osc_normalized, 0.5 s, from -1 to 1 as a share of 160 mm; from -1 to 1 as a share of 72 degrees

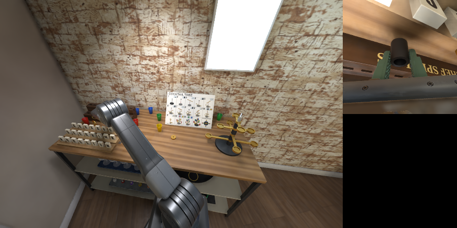R 598 607 863, 37 22 -90, -51 86 0, 31. Base. Head 9 36. Camera -82 17 1487, 80 12 -58, 15 -99 0

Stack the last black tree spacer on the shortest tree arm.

[-0.045, -0.693, 0.275, -0.002, 0.001, -0.001, 0.52, 0.000, 0.000, 0.000, 0.000, 0.000]
